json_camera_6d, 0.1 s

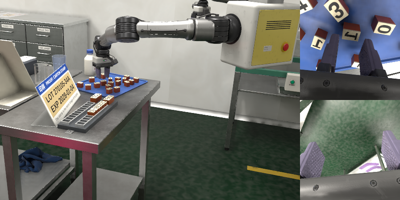R 304 -459 2068, -5 94 35, 86 -14 50, 94. L -248 -130 1802, -5 94 35, -84 15 -52, 35. Base. Camera 572, 5 -94 -35
{"right": {"position": [0.304, -0.459, 2.068], "rotation": [-0.512, -0.322, 0.796, 0.857, -0.139, 0.496], "gripper": 0.094}, "left": {"position": [-0.248, -0.130, 1.802], "rotation": [0.542, 0.318, -0.778, -0.839, 0.148, -0.524], "gripper": 0.035}, "base": [0.000, 0.000, 0.000]}

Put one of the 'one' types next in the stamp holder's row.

{"right": {"position": [0.305, -0.458, 2.068], "rotation": [-0.512, -0.321, 0.796, 0.857, -0.139, 0.496], "gripper": 0.094}, "left": {"position": [-0.249, -0.123, 1.805], "rotation": [0.541, 0.318, -0.778, -0.839, 0.148, -0.523], "gripper": 0.035}, "base": [0.000, 0.000, 0.000]}
